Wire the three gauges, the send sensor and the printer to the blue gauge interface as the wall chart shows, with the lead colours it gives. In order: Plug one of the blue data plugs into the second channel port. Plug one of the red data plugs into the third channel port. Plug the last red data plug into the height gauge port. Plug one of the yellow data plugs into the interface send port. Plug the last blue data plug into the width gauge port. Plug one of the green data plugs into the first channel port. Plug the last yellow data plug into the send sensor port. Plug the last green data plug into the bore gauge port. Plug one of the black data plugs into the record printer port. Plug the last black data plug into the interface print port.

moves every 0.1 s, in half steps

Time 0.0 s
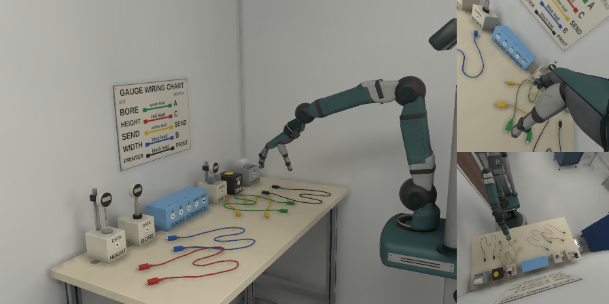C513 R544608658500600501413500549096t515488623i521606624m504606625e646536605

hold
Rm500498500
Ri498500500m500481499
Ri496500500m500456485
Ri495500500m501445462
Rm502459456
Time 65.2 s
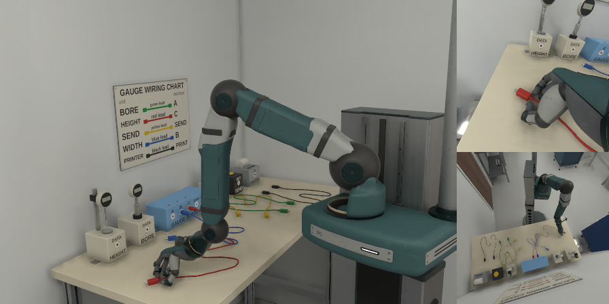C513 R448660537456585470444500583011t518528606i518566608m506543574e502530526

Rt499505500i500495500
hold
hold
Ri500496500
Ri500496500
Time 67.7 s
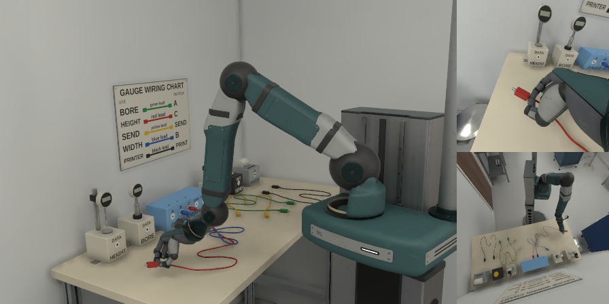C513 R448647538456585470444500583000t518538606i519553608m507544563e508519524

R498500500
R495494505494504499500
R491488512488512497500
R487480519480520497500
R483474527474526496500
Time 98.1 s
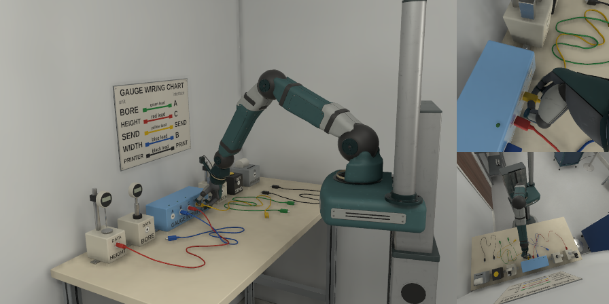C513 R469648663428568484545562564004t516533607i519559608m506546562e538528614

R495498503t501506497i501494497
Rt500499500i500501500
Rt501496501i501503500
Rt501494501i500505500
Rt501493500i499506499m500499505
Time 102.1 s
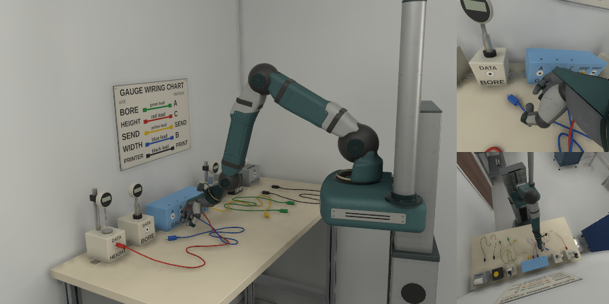C513 R459648614455584471450502586014t517526606i517567607m506544574e529523593

R493512488
R497504495502498500500
R499500498
hold
hold
hold
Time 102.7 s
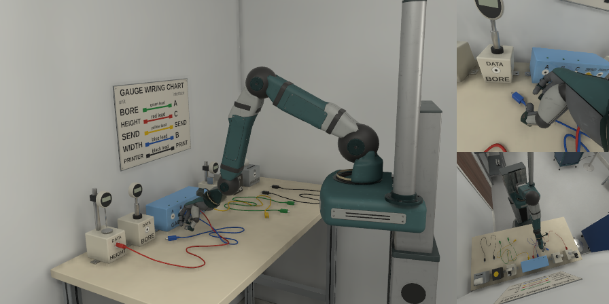C513 R458650613455585472447500585014t517526606i517567607m506544574e527524593

R494506499500500500500
R486514497500498500500
R479522495
R479526493500498500500
R485528494
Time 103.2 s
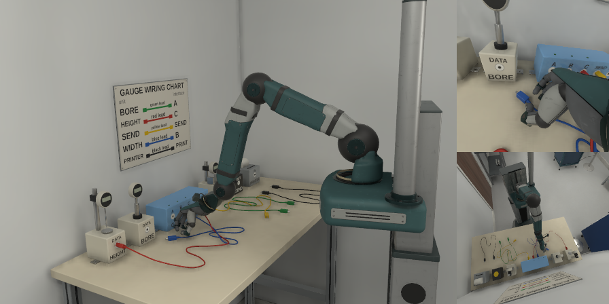C513 R454655611456585471445500584014t517526606i517567607m506544574e524529593

R492530498
R496528501500500500500
R498520500
R500510500
hold
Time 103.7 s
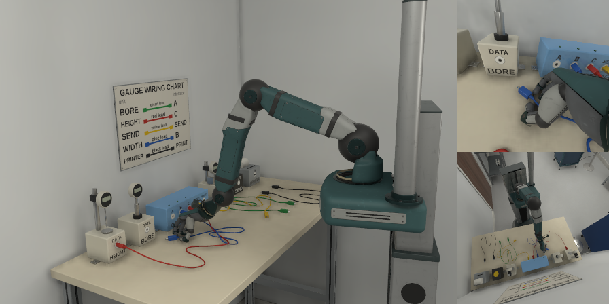C513 R453660611456585471445500584014t518527606i518567607m506544574e522534593

Rt500504501i500496501
hold
Rt500504500i500495500
Rt500503500i501495500
Ri501495500
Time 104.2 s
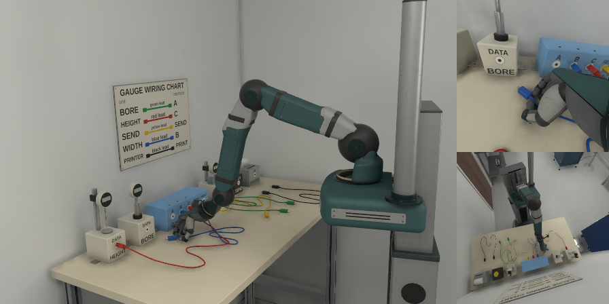C513 R453660611456585471445500584006t518531606i518561608m506544574e522534593

Rt499502500i500495500
Rt499502500i500495500
Rt499503500i500495500
Rt499504500i500495500
Ri500501500
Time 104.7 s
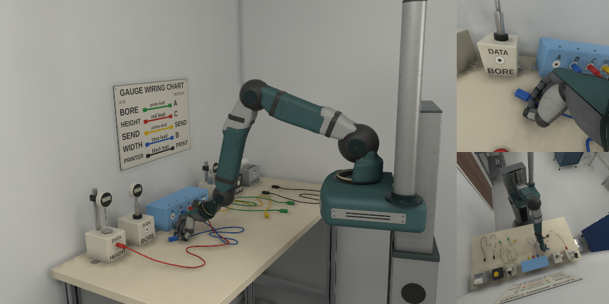C513 R453660611456585471445500584000t518535606i519555608m507544574e522534593

Rt500503500i500502500
Rt500503500
Rt500503500
Rt499503500
Rt499504500
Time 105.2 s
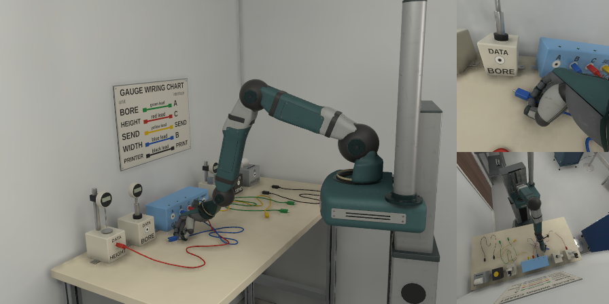C513 R453660611456585471445500584000t518538606i519557608m507544574e522534593

Rt500503498i501496498
Rt501511493i502488493m500500497
Rt502518488i504481488
R500500500t502520486i503481486m500500497
R500492500i502482487m500500497
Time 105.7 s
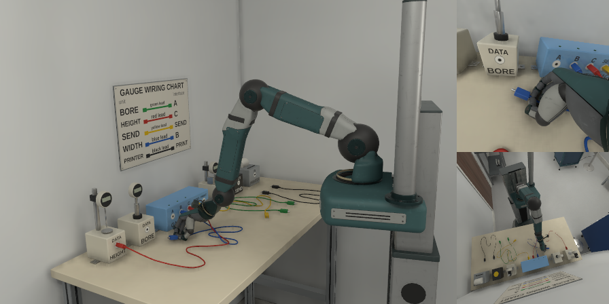C513 R453660611456585471445500584000t517540605i519554606m507544571e522534593

R500480500t503518488i503483489m500500497
R500464500t503514491i503487492m500500497
R500452500t502511494i502490495m500500497
R500452500t502509495i502492496m500500497
R500458500m500500497
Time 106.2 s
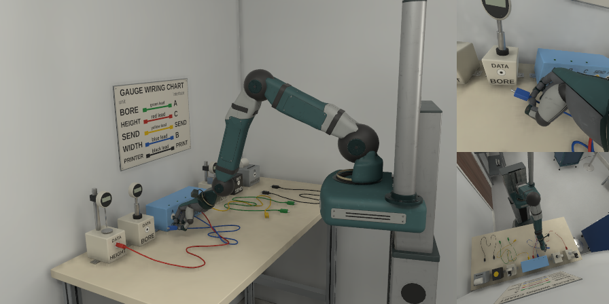C513 R453650611456585471445500584000t518539606i521554607m507544566e526526592

R500476500m500500497
R500490500
hold
Rm500501498
hold
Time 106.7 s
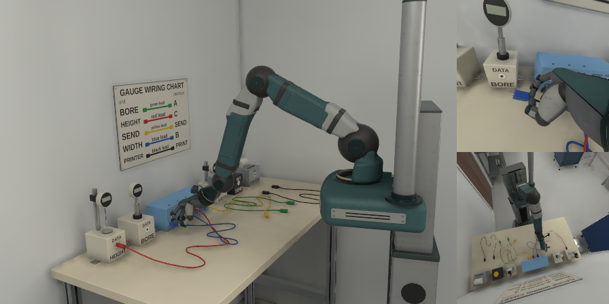C513 R453647611456585471445500584000t518539606i523554607m507545563e527524591

R506492508498504500500
R517482516495508497500
R528470528491512494500
R536464538489516493500
R545458550486522490500
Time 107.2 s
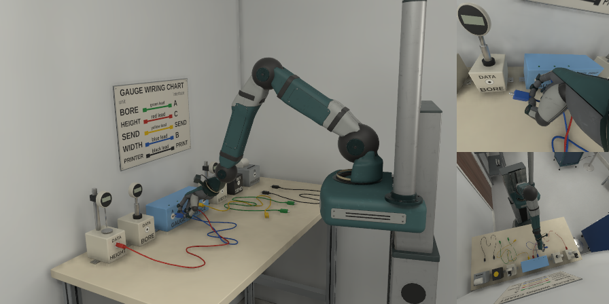C513 R460641618456585470454508589000t518539606i523554607m507545562e532518593

R553460559482528489500
R562466567480532489500t502511494i498491495
R567478572479534486500t502513492i498489493
R568488575479536486500t502515491i498487492
R569496577478538488500t503517489i499486490
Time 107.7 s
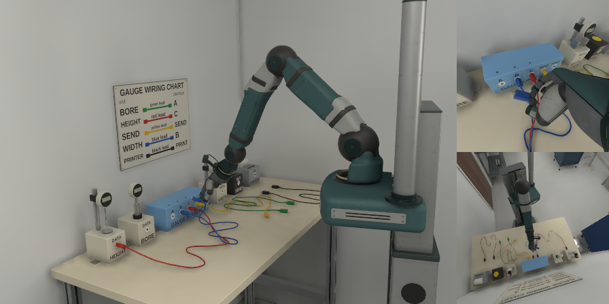C513 R476634635455583468485529595000t516540606i520554607m507545562e543509598

R569498577478538488500t504519488i502483488
R569500577478538488500t505520486i504481486
R572500576480538489500t505518489i504483489m500500501
R572500576480538489500t504515491i503486491
R572500576480540489500t504513492i503488492m500500502
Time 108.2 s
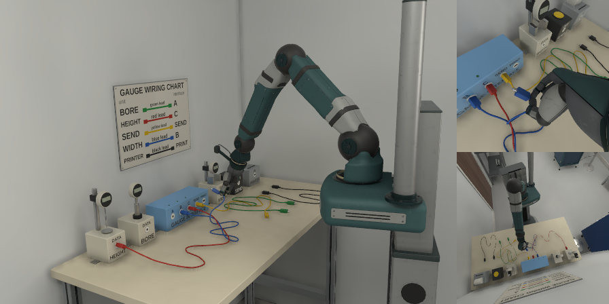C513 R493634654451581468521546586000t516540606i519553608m507545563e551508606

R571502577480540491500t503511494i502490494m500500502
R572502576480540491500t503508496i502493496m500499503
R572502576480540491500t503505497i501495497m500499503
R572504576480540491500t502504498i500496498m500499504
R570508575480538491500
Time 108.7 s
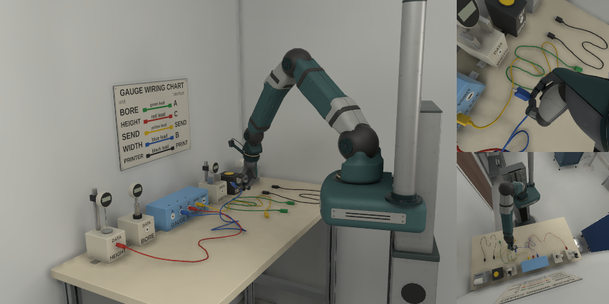C513 R511635673447580472553557563000t516539607i519554608m507544568e558511616

R564512574482536491500m500500503
R554518571482534491500
R522528559487522495500
R491534545495510497500
R476530529498502500500m500500501
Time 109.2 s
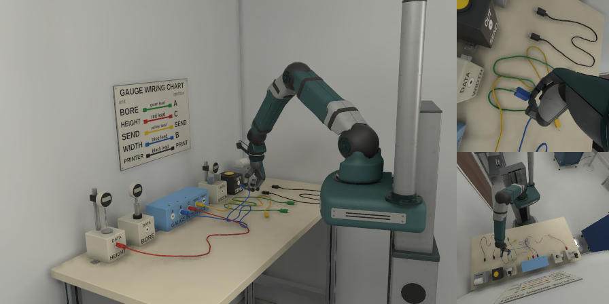C513 R517641688446580473567560544000t516539607i519554608m507544570e560523628

R479520517t502506497
R488510507502498500500i501495497
R495502503t502507496i501494496m500500499
hold
Rt502508496i501493496m500500497
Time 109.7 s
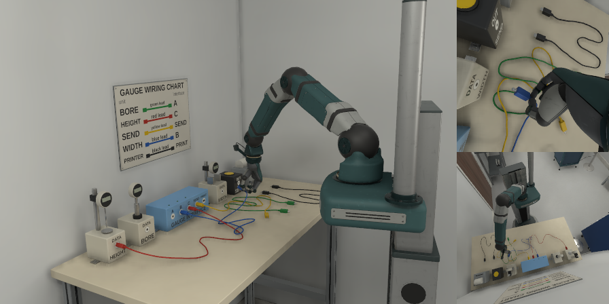C513 R515643690446580473567560545000t516539606i519554608m507544570e558527629

Rm500500497
Rt502509495i501492495m500500497
Rm500500497
Rt503510495i502491495m500501498
hold
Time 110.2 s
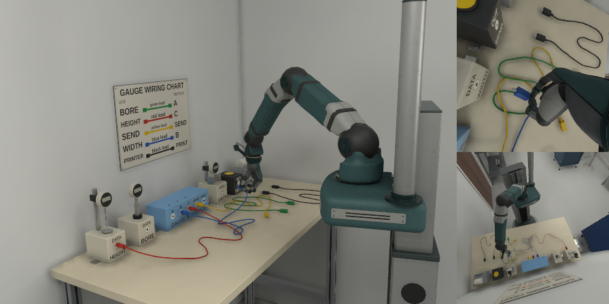C513 R515643690446580473567560545000t517540607i522553608m507544565e558526629

Rt503511494i501490494m500501498
hold
hold
hold
hold
hold
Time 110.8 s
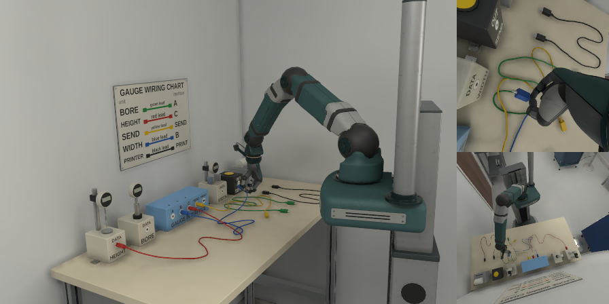C513 R515643690446580473567560545000t515540607i519553608m507545563e558526629

R490508506500494500500
R480518514500488500500
R470528521500482500500
R465530526502480500500
R463530526502480500500t504512493i502489493m500500499
